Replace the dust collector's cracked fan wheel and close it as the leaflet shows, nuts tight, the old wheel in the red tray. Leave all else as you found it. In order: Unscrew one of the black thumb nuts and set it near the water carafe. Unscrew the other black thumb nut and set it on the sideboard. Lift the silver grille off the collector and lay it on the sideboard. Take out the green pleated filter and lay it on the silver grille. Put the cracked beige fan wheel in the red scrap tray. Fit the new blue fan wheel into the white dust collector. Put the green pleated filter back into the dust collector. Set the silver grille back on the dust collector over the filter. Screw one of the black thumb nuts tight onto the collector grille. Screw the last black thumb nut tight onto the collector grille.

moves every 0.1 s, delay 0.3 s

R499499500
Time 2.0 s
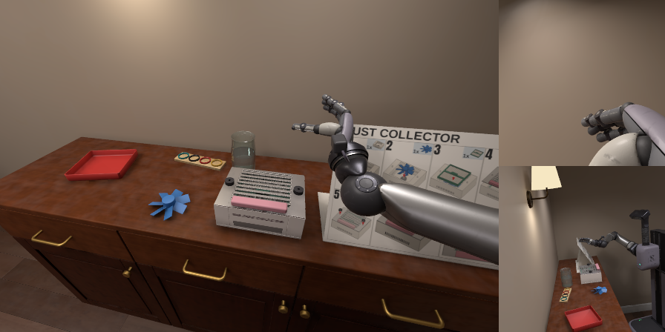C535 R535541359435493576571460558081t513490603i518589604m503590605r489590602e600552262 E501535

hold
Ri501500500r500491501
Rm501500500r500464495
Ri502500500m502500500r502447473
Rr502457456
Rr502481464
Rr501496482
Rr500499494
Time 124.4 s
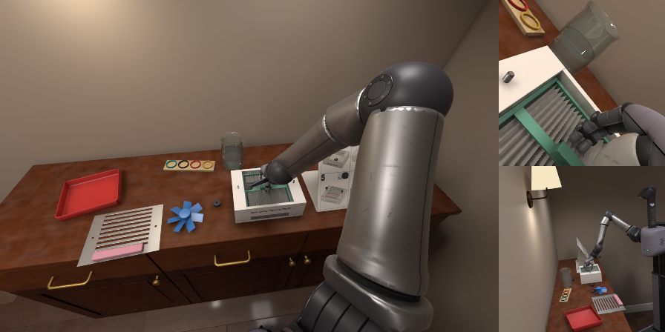C546 R515639363500600500487500599028t512519604i520559605m505559605r492533555e549533310 E467546

Rt500504500i500494500m500495500
Rt500504500i500494500m500495500
Rt500499500i500493500m500494500
Rt500499500i500493500m500494500
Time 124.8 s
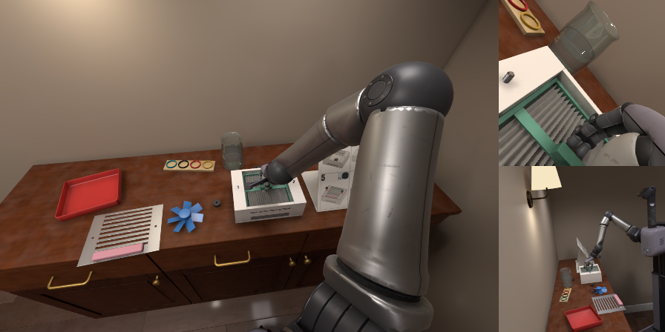C546 R515639363500600500487500599017t513524604i520553606m505553605r492533555e549533310 E467546

Rm500494500
R500500499500500499500t500507499i499498499m500499499
Rt501513497i499497498m500499498r500501498
Rt501517495i499496497m499497497r500500497
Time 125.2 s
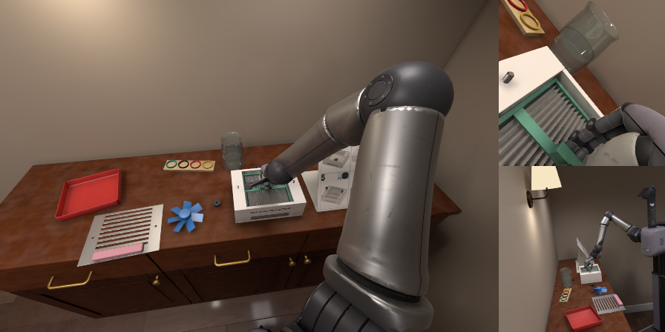C546 R515639363499600500487500599010t513523605i520545606m505546606r492533555e549533310 E467546

Re506503501
Rt501514496i498494497r500500498e517508501
R499500500r500500498e528514501
Rr500500498e534520500
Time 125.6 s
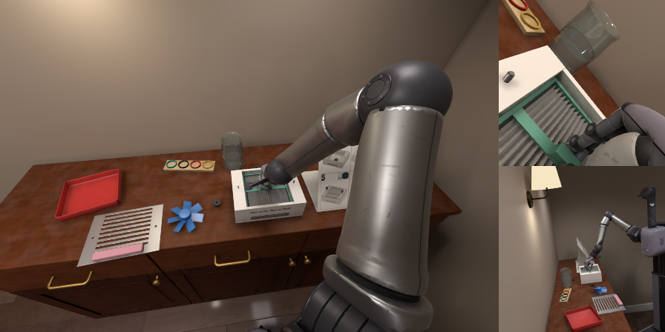C546 R516639363500600500487500599008t513525605i520545607m505546605r492534553e548533310 E467546

Re538525500
Ri499493497r500501498e539529499
Re539533498
Re538538496
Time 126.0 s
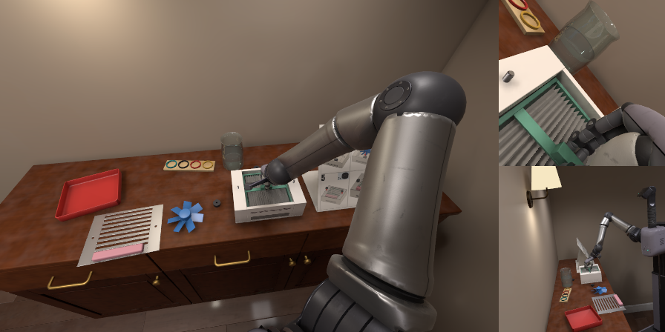C546 R516639363500600500487500599008t512526604i520546606m505547605r492534551e556537310 E467546

Rr500501498e536542495
Re533545494
Re528547494
Re523545493
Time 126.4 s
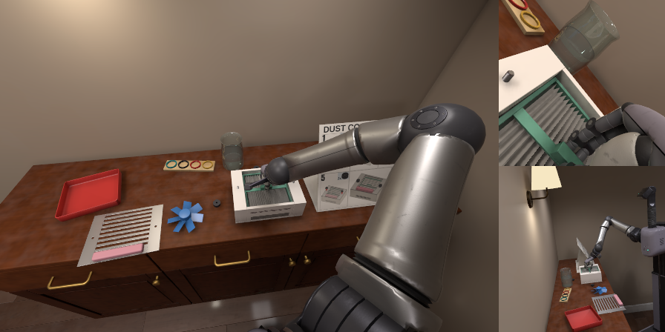C546 R515639363500600500487500599008t512526604i520546606m505547605r492535549e572551309 E467546

Re518541493
Re513534494
Re508526496
hold
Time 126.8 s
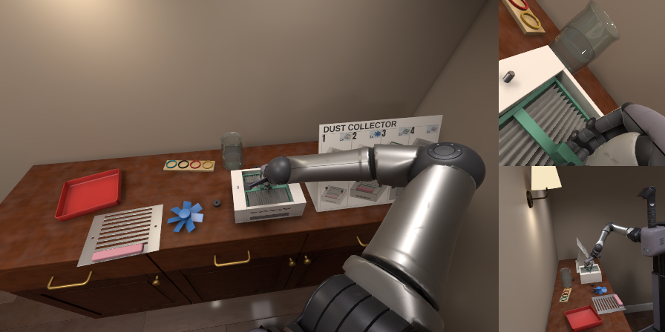C546 R515639363500600500487500599008t512526604i520546606m505547605r491535547e581567307 E467546

R500498499e504512498
R500496499
R499492499
R499486499
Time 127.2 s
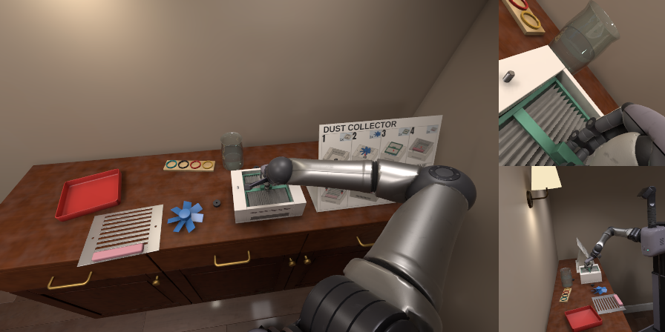C546 R515639363500600500487500599008t512526604i521546606m505547605r491535547e583573306 E467546

R498478499
R498469499
R495459499
R490451497
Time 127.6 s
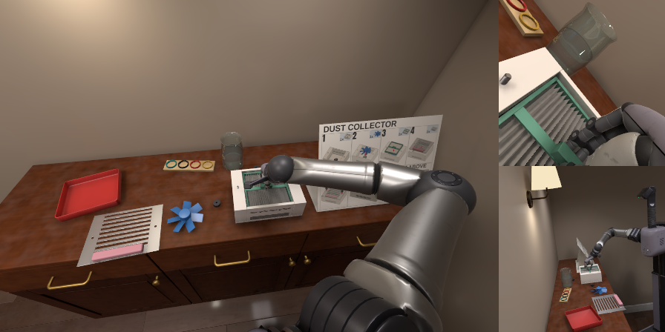C546 R515637362500600500487500599008t512526604i521546606m505547605r491535547e584575305 E467546

R474458494500499500500
R456473489
R442488486
R436497485500499500500
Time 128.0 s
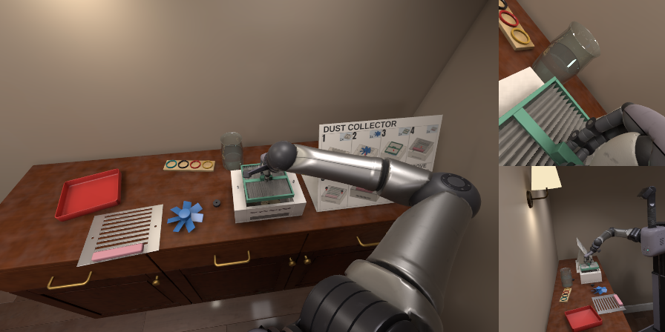C546 R513622362500600500487500599008t512526604i521546606m505547605r491535547e583572305 E467546

R435499485e443463526
R435500484500498500500e440472523
R435500483
R435500483500498501500
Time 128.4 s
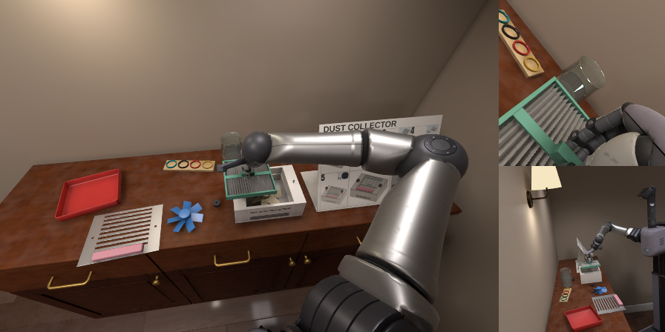C546 R495618358500600500486500599008t512526604i521546606m505547605r491535547e567555315 E467546

R436499484
R436499484500498501500
R436499484
R436499484
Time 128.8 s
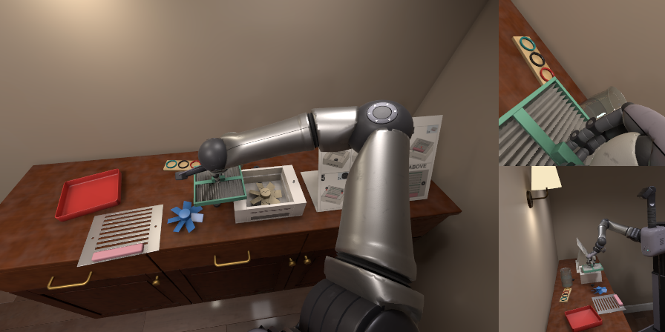C546 R472618352500600500484500599008t512526604i521546606m505547605r491535547e544548320 E467546

R436499484500499500500
R436499483
R436499483500498501500e443512490
R437499483501498501500
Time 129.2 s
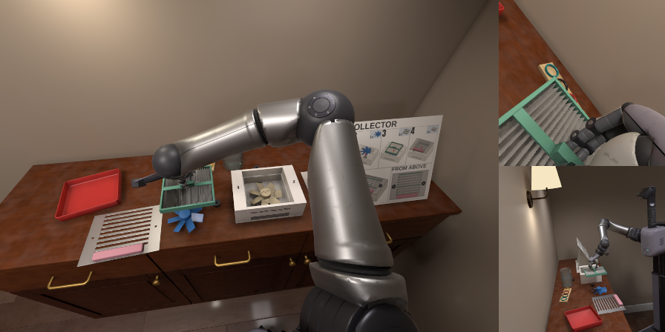C546 R450618347500600500483500598008t512526604i521546606m505547605r491535547e522547320 E467546

R437499484
R437500484501498500500
R437503484
R439509485
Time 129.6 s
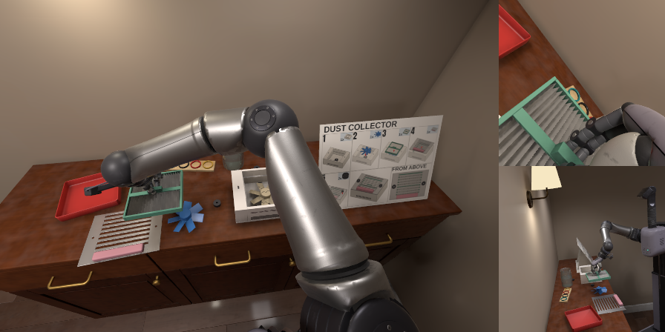C546 R430618342500600500481501598008t512526604i521546606m505547605r491535547e507550317 E467546

R450523487500499501500
R465537491
R482542495501499501500
R493538499
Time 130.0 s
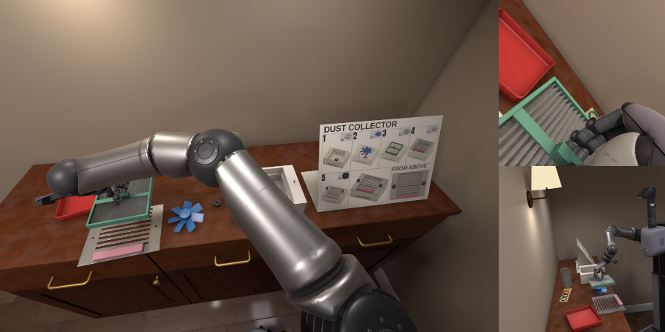C546 R408619337501600500480500598008t512526604i521546606m505547605r491535547e487558308 E467546

R499525500
hold
hold
R501500499
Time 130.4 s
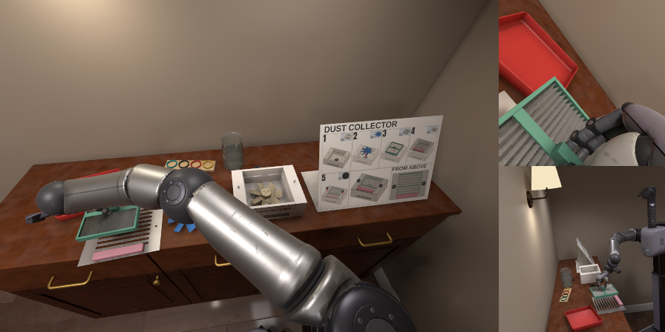C546 R399634334500600500479500598008t512526604i521546606m505547605r491535547e478572300 E467546

hold
hold
hold
hold
R502498500
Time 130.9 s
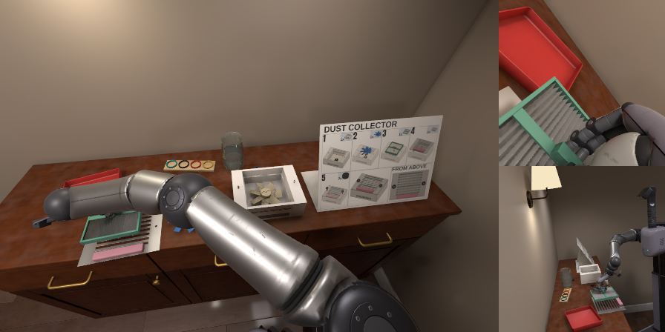C546 R399636334500600500479500598008t512526604i521546606m505547605r491535547e477572300 E467546

hold
hold
Rt503513496i498492497r500501500
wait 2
R500510498500502499500
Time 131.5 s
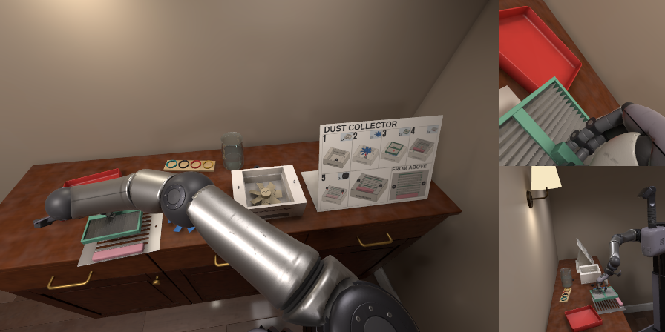C546 R399636335500600500479500598008t512526604i521546606m505547605r491535547e478572301 E467546

R500522498500503498500
R500533498
R500535499500502498500
R501530499
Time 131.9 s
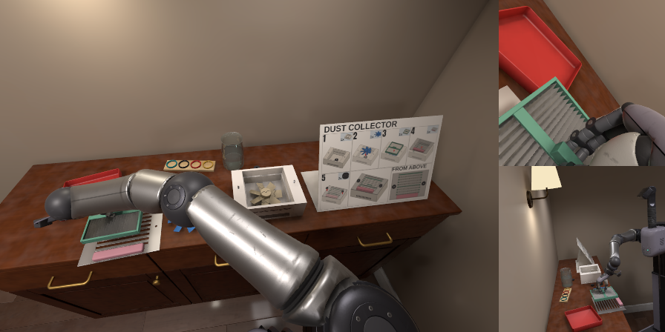C546 R399638334500600500480500598008t513526604i521546606m505547605r491536547e476575299 E467546

R501523499
R501513499
R500505499
hold
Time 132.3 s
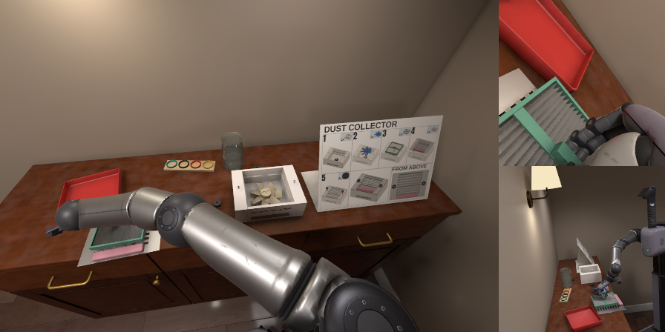C546 R399648334503600500482501598008t513526604i521546606m505547605r491536547e474582296 E467546

hold
hold
Rt501507498i499496498m500498499
Rt501500500i500500501m500499500
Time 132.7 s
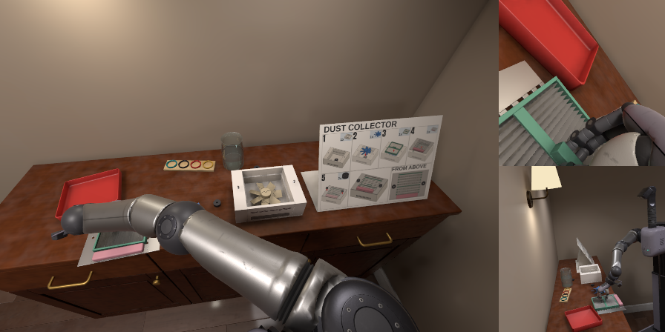C546 R399651334503600500482501598008t513526605i521546606m505547605r491536547e474585295 E467546

Rt500499500i500502500m500502500
R500499499500501500500t500498500i500503500m500503500
R500498499t500497500i500504500m500504500
R500494499t500493500i501512500m500509500r500499502
R501482499t500486500i500519499m500516500r500498505
R502469500500500501500t500485500i499519499m500518500r500498506
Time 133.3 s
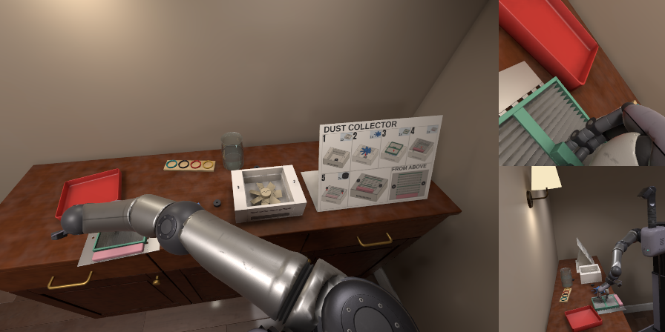C546 R399651334503600500483501598012t513524605i521548606m505549605r491536547e474585295 E467546

R506453501502500503500t500491500r500499505
R511445501505500506500r500500503
R521450503510501513500i500501500r500500502
R531463504514502519500
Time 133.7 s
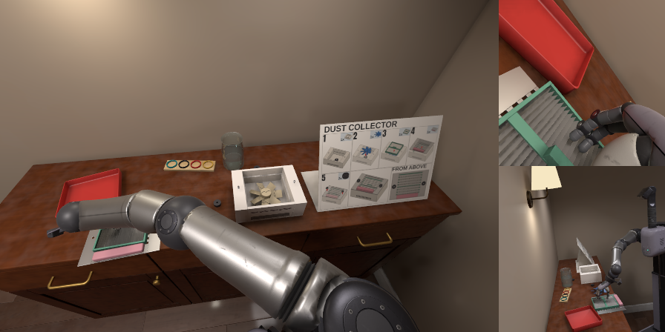C546 R400647334502600500483501599040t513512605i521565605m505564606r492534552e475581297 E467546

R540479505517503523500
R545489504518503525500m501500500
R551495505518503526500e538480520
R557498506518503525500e537490520
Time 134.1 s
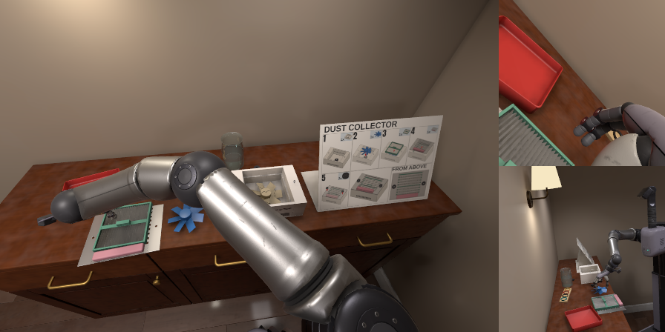C546 R406629337485598513486485598049t513508605i520570605m505570605r492534555e488558309 E467546

R562499509516504520500e538495520
R565499510512505512500
R566499512508506504500
R567500513504507498500
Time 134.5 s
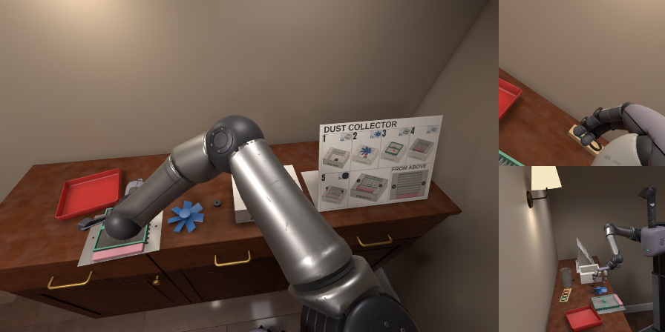C546 R424626340458584535498461592049t513508605i520570605m506570605r492534555e502552316 E467546

R567499514503508495500
R567499514502508493500
R567500514502508493500
R566500514502508493500
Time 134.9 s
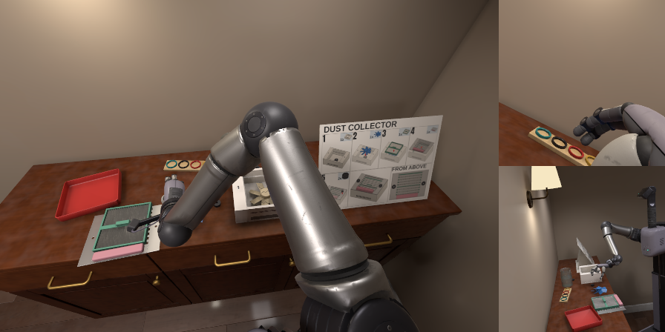C546 R444626345455578545505453588049t513508605i520570605m506570605r492534555e511550319 E467546

R566500514501508493500
R566499514499507492500e547490495
R566500515493507491500
R565500516485506489500
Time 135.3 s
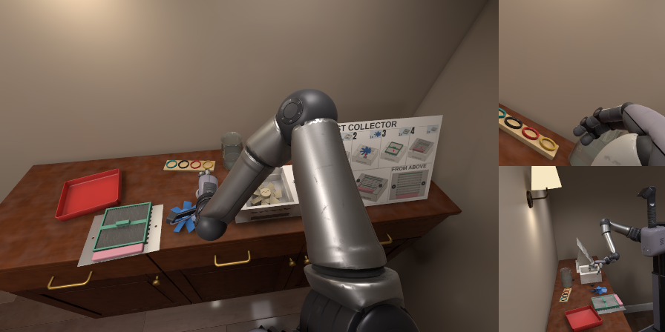C546 R468626350466579550510450586049t513508605i520570605m506570605r492534555e525546320 E467546

R560502515477506488500
R554502514472505487500
R548504513469504487500
R544505513469504488500
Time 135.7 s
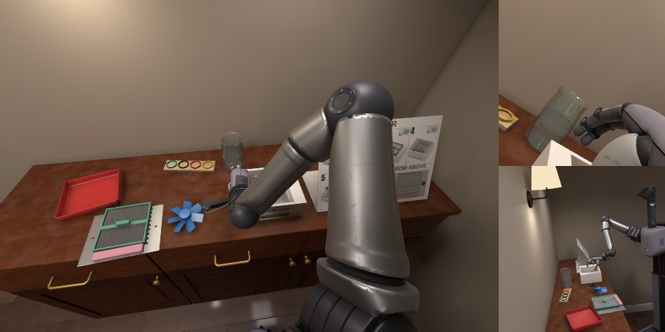C546 R494627357480588544512458590049t513508605i520570605m506570605r492534555e548538314 E467546

R533511511475503491500
R520518507484502494500
R509519503
R503513501
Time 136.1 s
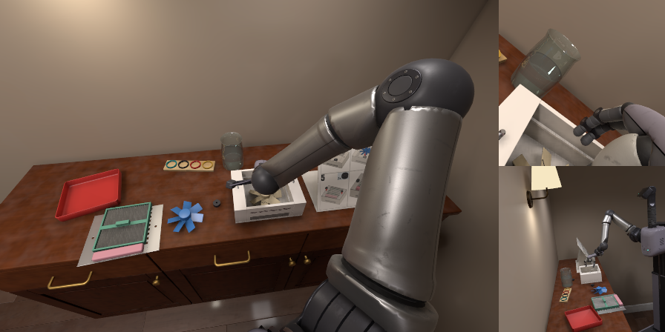C546 R512629361496599510512490599049t513508605i520570605m506570605r492534555e548529306 E467546

hold
R499500499500500500500
hold
hold
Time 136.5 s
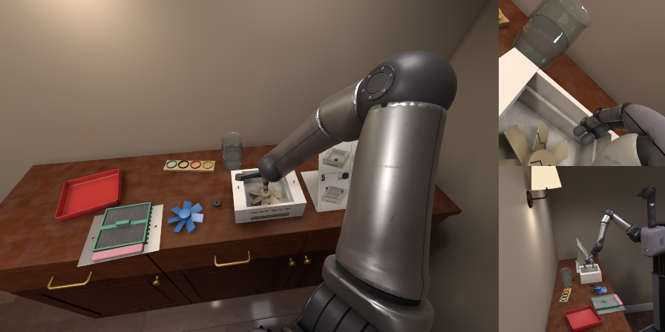C546 R516635362500600500513500599049t513508605i520570605m506570605r492534555e546530308 E467546

hold
R500499499
R500502499
R499510499
R499519499e505517512
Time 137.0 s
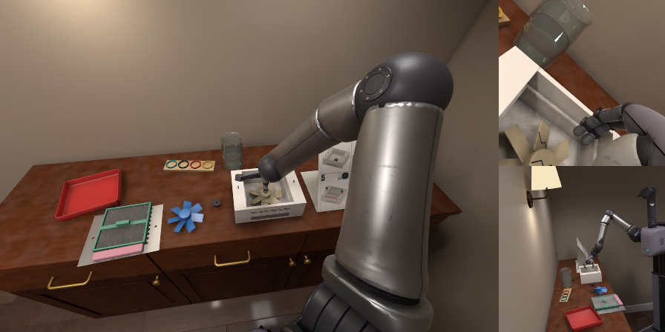C546 R516635362500600500513500599049t513508605i520570605m506570605r492534555e545530308 E467546

R499523500e506521515
R499524500
R500521500
R499518499
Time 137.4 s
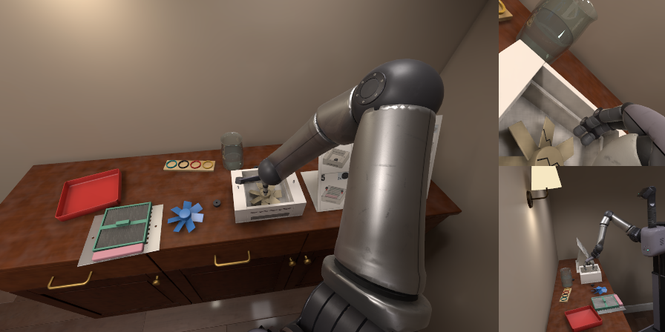C546 R516640362500600500513500599049t513508605i520570605m506570605r492534555e547535312 E467546

R499511499
hold
hold
R500499499
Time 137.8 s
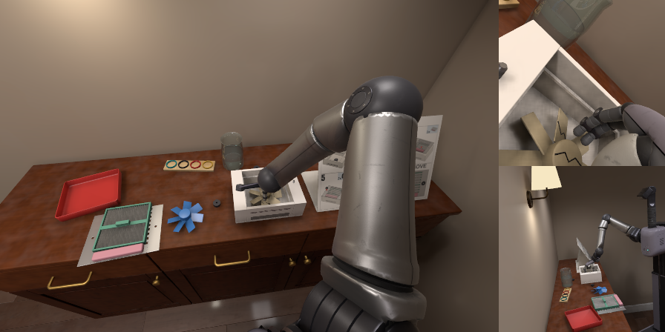C546 R516647362500600500513500599049t513508605i520570605m506570605r492534555e547540315 E467546

hold
Rt500504500i500495500m500495500
hold
Ri500495500m500495500
Rt500504500i500495500m500495500
Rt500504500i500495500m500494500
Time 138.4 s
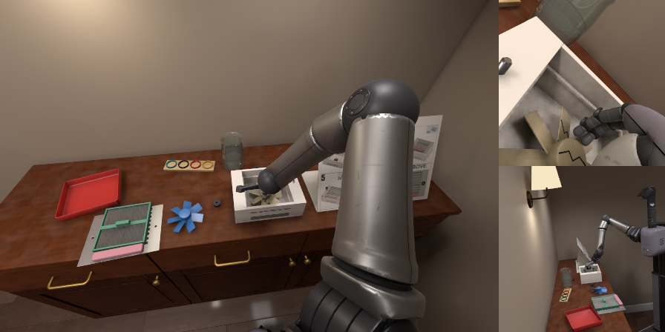C546 R516647362500600500513500599045t513510605i520567605m506568606r492534555e547541316 E467546

Rt500504500i500495500m500494500
Rt500502500i500495500m500494500
Rt500505499i500498500m500497499
Rt501513498i499496499m499495498r500500498
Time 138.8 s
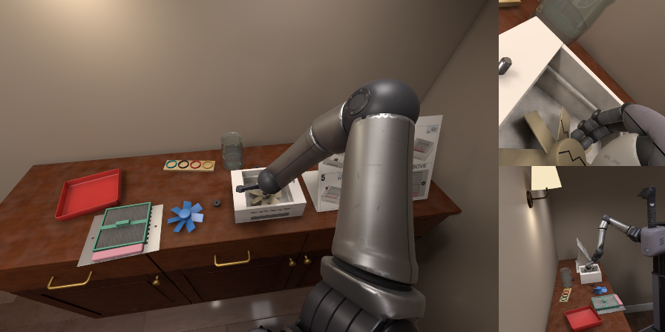C546 R516647362500600500513500599035t513514605i520562605m506562606r492534555e547541316 E467546

Rt502521495i499492498m499491496
Rt502521495i499491498r500500498
R499498499t501521494i499489497m500489496r500500498
R499495499t501521495r500500498
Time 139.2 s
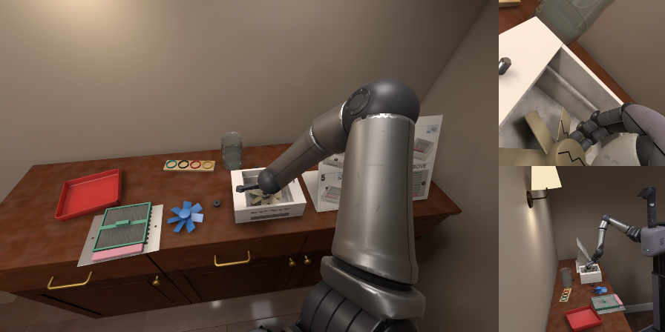C546 R516647362500600500513500599032t513516605i520560605m505560605r492534554e547540316 E467546

R499491499r500500498
R500486499i498490498r500500498
R500478499
R499467499r500500498
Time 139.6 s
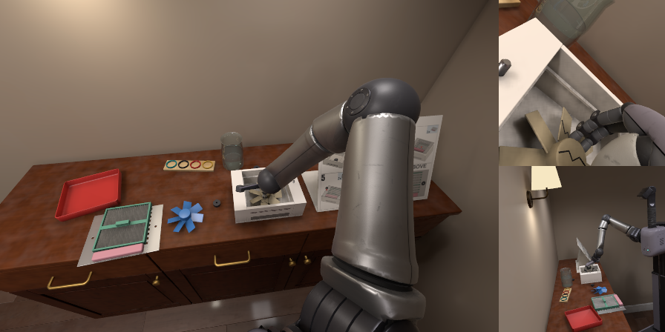C546 R516647362500600500513500599031t513516605i520560605m505560605r492534552e547540315 E467546

R499454499
R496445500e491461465
R488444502500498500500r500501498
R477451506500496500500
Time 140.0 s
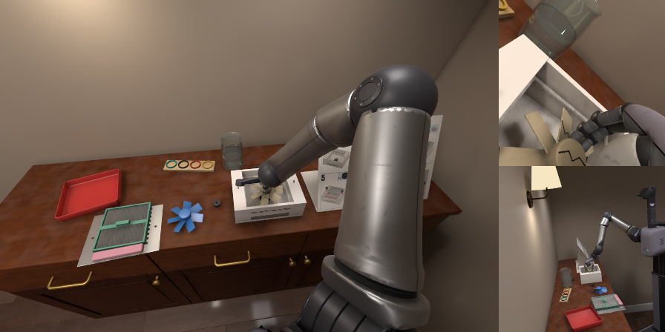C546 R516638362500600500513500599031t513516605i520560605m505560605r492534549e546535311 E467546

R460469511500493500500
R447485516500491500500
R439497518500489500500
R438499519500489500500
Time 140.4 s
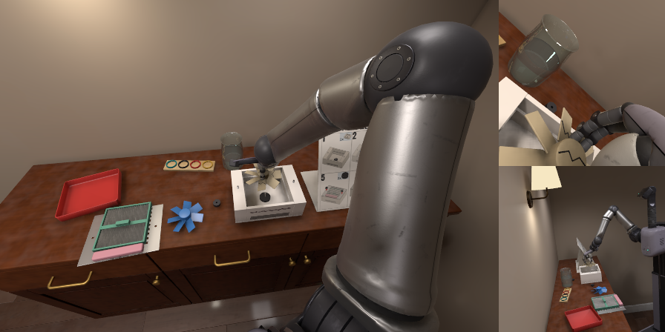C546 R511620364500600500510500599031t513516605i520560605m505560605r492535547e542522301 E467546

R438500518500489500500
R438499517500489500500
R438499517500489500500
R438499518501489500500
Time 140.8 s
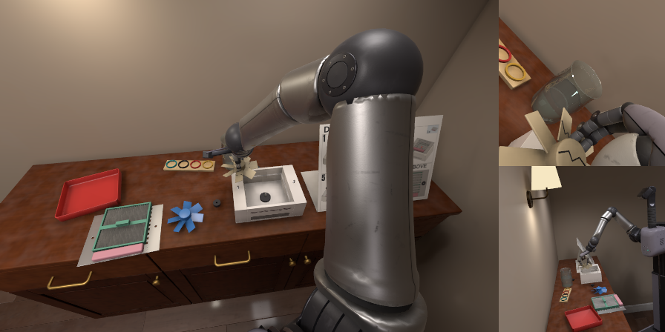C546 R488618370500600500496500600031t513516605i520560605m505560605r492535547e529526305 E467546

R438499518501489501500
R439499518501489501500
R439500518500489501500t500521495m500489497r500501500
R441504517500490500500
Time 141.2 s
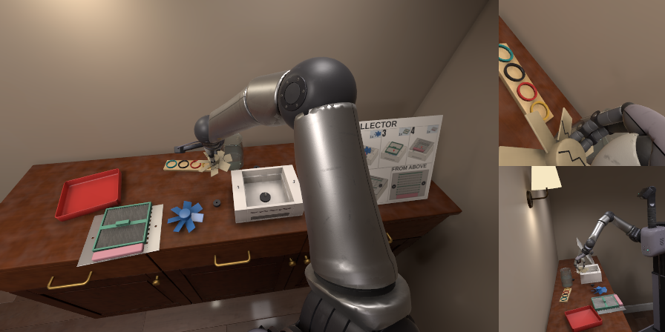C546 R469618376501600500485500599031t513516605i520560605m505560605r492535547e522532311 E467546

R449516515501492500500
R460527511501493501500
R477533506
R490529502
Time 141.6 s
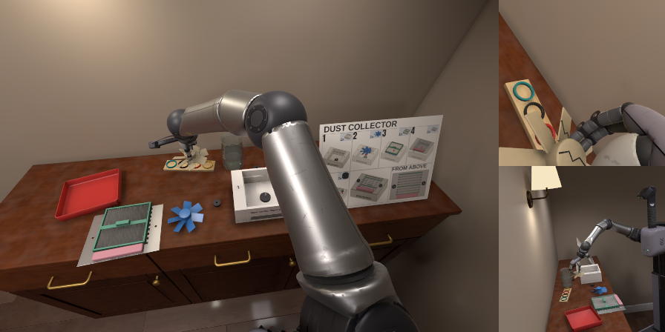C546 R446620383501600499471501596031t512516605i520560605m505560606r492536547e509549317 E467546

R499518500
R500507499501500500500
hold
R500499499
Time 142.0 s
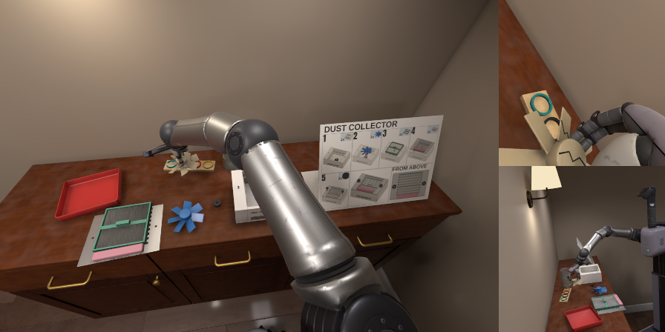C546 R440631384500600500467500595031t512516605i520560605m506560606r492536547e503559318 E467546

hold
B501501502
B508504512
B519511529
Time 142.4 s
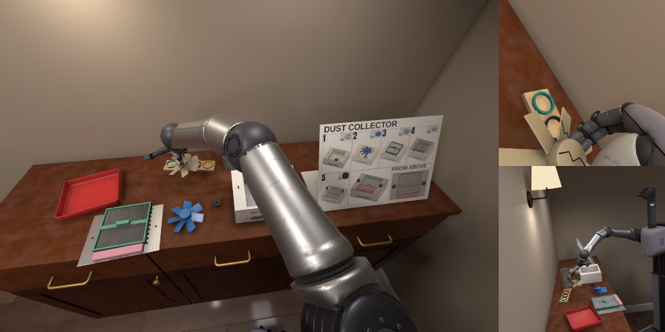C546 R440631385500600500467500595031t512516605i520560605m506560606r492536547e503559319 E467546

B531518546
Rt503521494 B539524559
B543527566
B543527567
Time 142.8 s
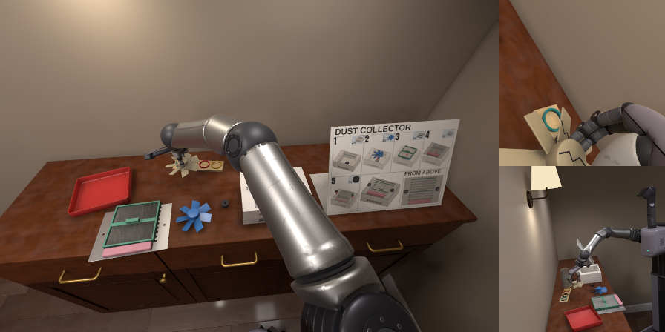C545 R439631385499600500467500595031t512516605i520560605m506560606r492536547e501560319 E466546

B539525561
B532520550
B522514535
Rt501520495i499489497 B510506517
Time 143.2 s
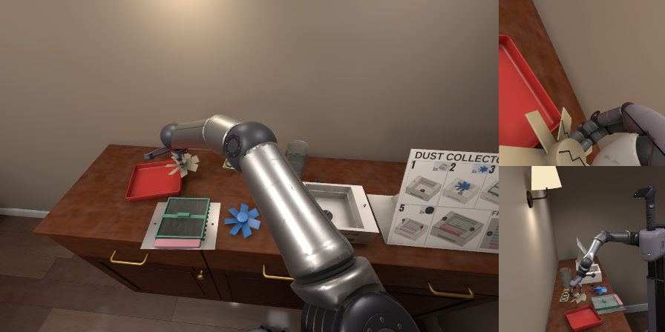C546 R440632384500600500467500595031t513516604i520560605m506560606r492536547e504559318 E467546

hold
hold
hold
hold
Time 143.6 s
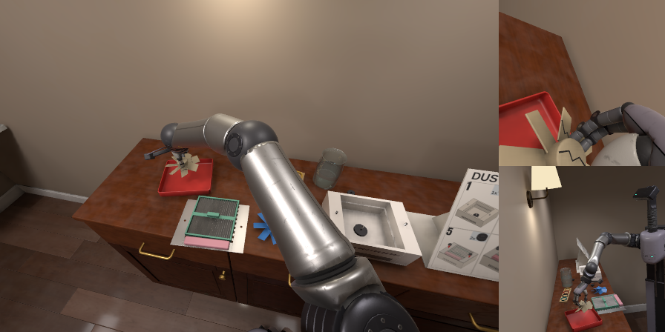C546 R441631384501600500468500595031t513516604i520560605m506560606r492536547e504559318 E467546

hold
hold
hold
R500508499
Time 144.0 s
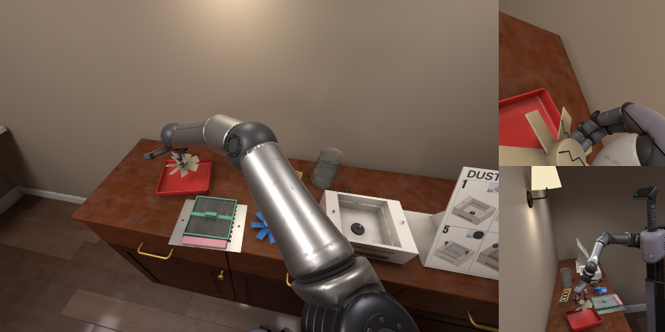C546 R440631385500600500467500595031t513516604i520560605m506560606r492536547e503559319 E467546

R498519501501500500500
R497529502
R497532503
R498532501501500501500
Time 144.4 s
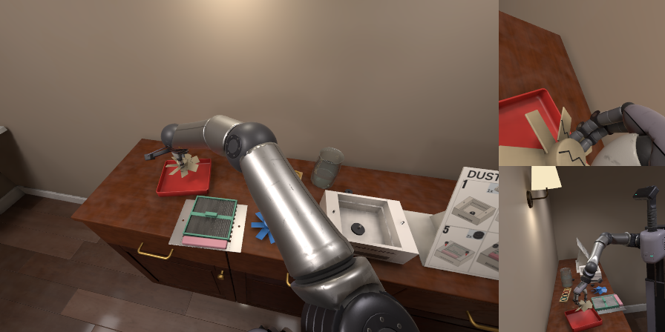C546 R440634385500600500467500595031t513516604i520560605m506560606r492536547e502562319 E467546

R498530500
R499525499
R500519499
R500511498
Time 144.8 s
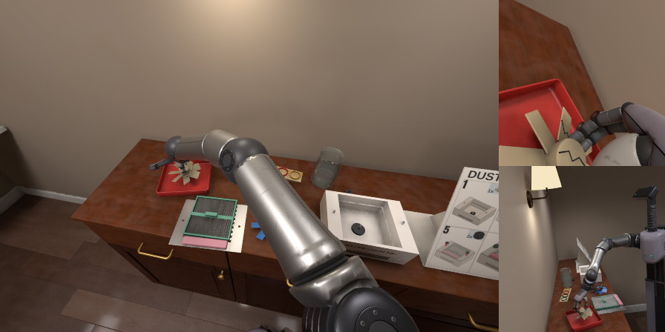C546 R439644386500600501467499595031t513516604i520560605m506560606r492536547e500568319 E467546

hold
hold
hold
hold
